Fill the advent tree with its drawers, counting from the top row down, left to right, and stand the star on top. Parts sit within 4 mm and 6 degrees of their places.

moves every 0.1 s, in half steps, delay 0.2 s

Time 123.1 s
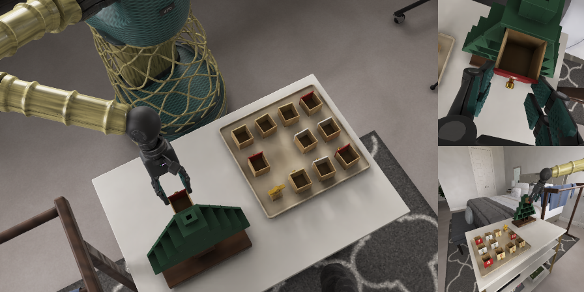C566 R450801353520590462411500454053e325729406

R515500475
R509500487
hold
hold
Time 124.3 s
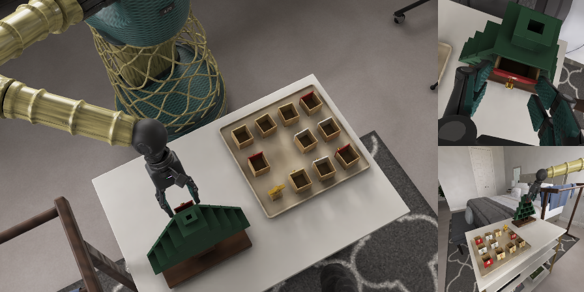C566 R454802346521590462412500453063e330729404

R493498517
R498500505
hold
R501500502500500500460
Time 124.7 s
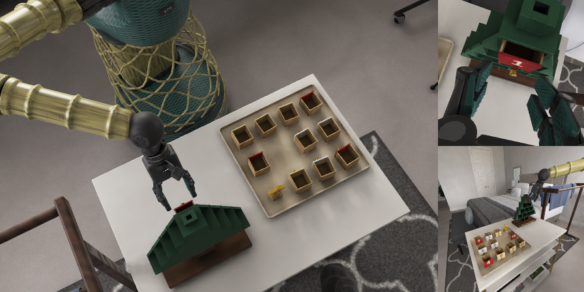C566 R452802350521590461412500453062e327729405

R501498502500500500460
R501498502500500500460
R501500502498500501463
hold
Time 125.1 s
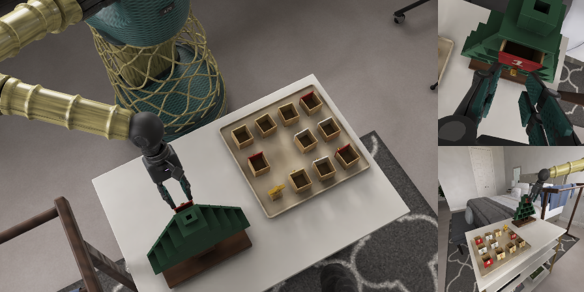C566 R452802350521590462412500453023e327729405

hold
R502498499
R504498494
R506500490500502500500
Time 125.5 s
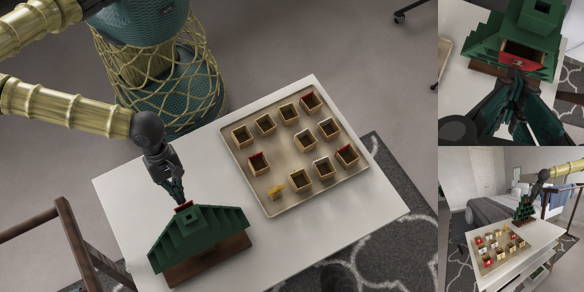C566 R452802350521590461412500453000e327729405

R508500485e512504492
R511500481500502500500e514506491
R509500482
R507500488
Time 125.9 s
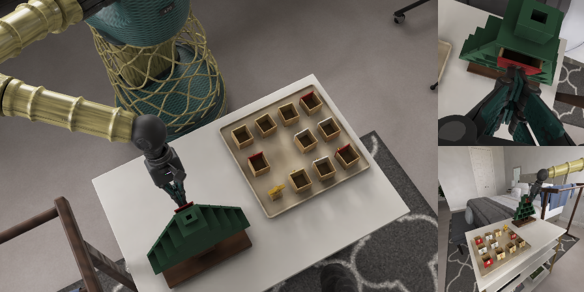C566 R454802347520590461411500454000e329729404

R504498494
hold
hold
R495500513
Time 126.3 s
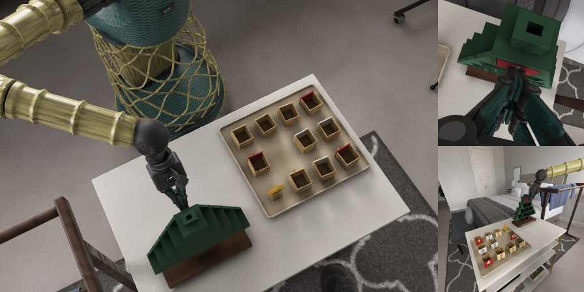C566 R455802345520590461411500454000e331729403

R490500529
R486502549
R490506567e476500510
R510520580500498500500e497496504
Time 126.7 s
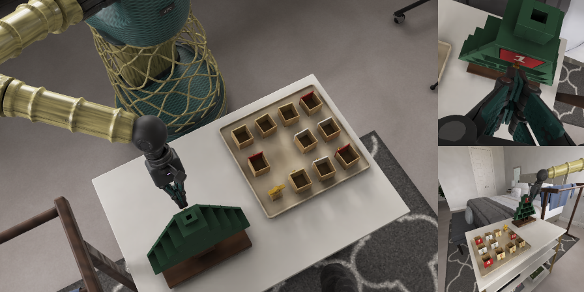C566 R454802348520590461411500454000e329729404

R532532584501498502540e523486498
R548540586501498502540e546480493
R554542583500498500540e558478492
R555542580502498499540e566478490
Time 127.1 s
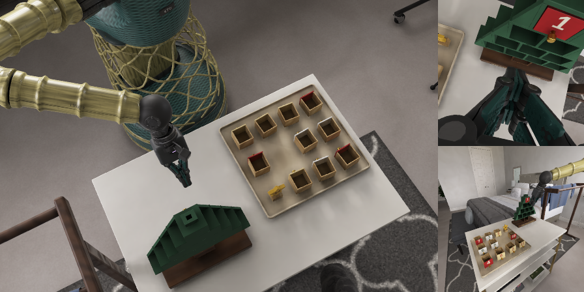C566 R457808366520590461411499454003e329727405

R555542578502498499529e571480490
R555544578e575482490
R556542579500498500500e581484492
R556540579500496500500e585486492
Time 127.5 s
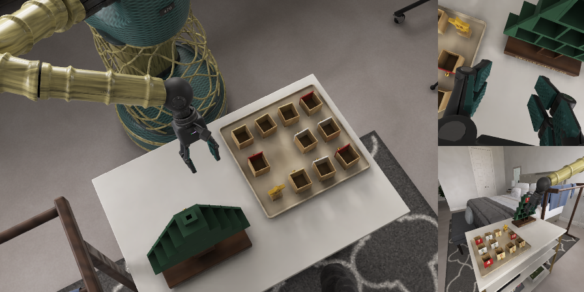C566 R469817383521590461412499453067e343722403

R555542578e589490495
R554542578502498499500e592492497
R554542578502498499500e595496498
R556542579e598500501
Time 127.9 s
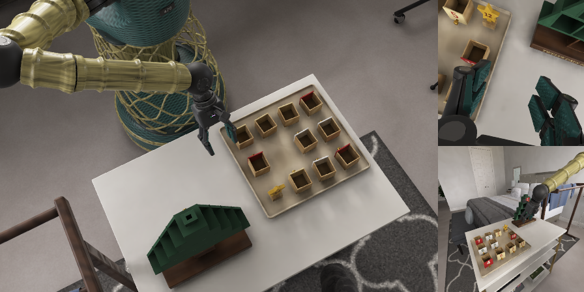C566 R479825398521590461413499451066e362719402

R556542579500496500500e602504504
R554542578e601506507
R554540578502498499500e601510511
R553542577e600514514
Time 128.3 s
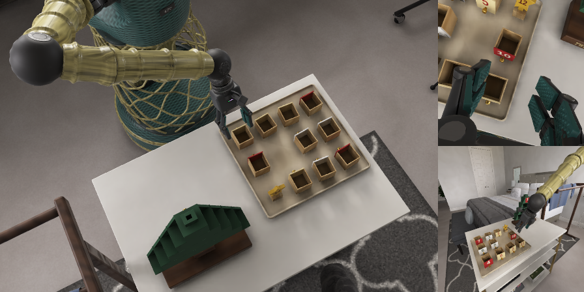C566 R493836418522590461414499450066e385718402

R551540573502498499500e596518515
R545540565e587522515
R537536553500498500500e573520513
R525530537e554518510
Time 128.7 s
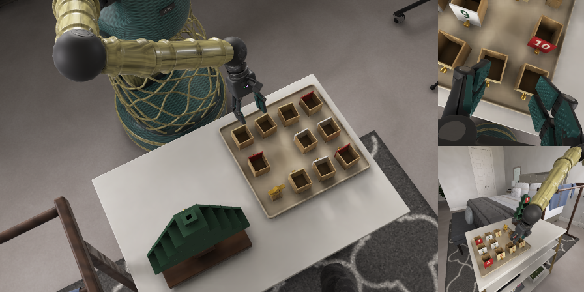C566 R503844432522590462414499449066e407721405

R514524520
R506514508
hold
hold
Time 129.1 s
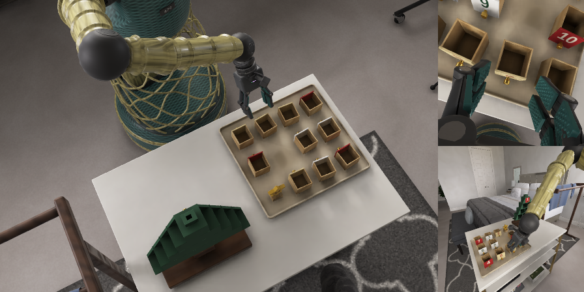C566 R509851441522590462414499449066e420725408

hold
R501514497
R503528496
R505538496
R503542496e514532489
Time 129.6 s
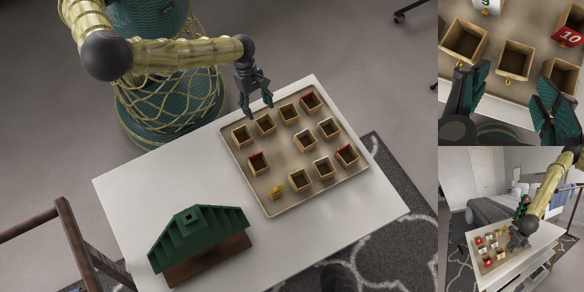C566 R509853441522590462414499449066e421726408

R501538497
R499530498
R500516500
hold
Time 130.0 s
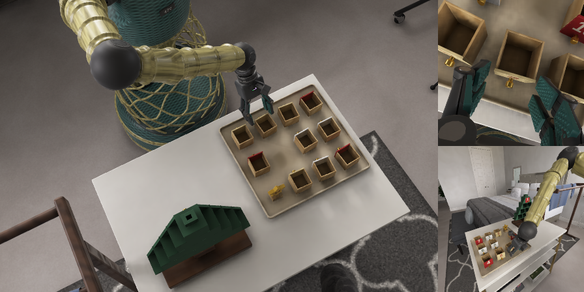C566 R510861440522590462414499449066e425732406

hold
R501500502502500499483
hold
hold
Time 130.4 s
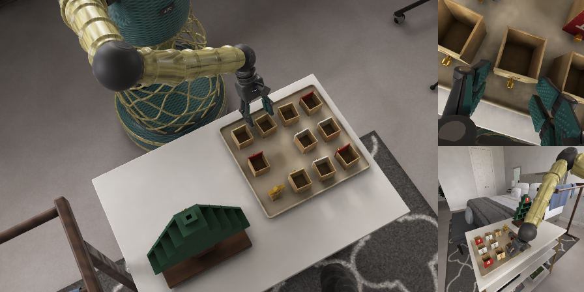C566 R510863440522590462414500449066e426733406

hold
hold
R500500500500500500495
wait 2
R500486500
R500468500
R496440495
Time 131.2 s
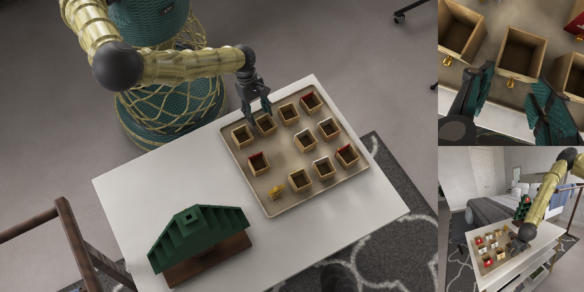C566 R510863440522590463414500449053e425734405

R490420489e450450507
R478414473e428450499
R462422454e411458495
R450440438500502500500e400470486
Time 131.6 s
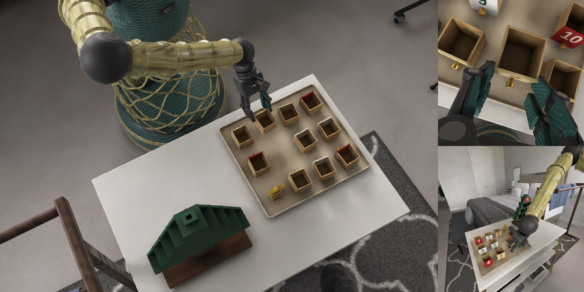C566 R509851439523590463414500449053e418725407

R441456429e396484484
R439464425498504501500e396490484
R436468424e396496488
R438470423e397498490
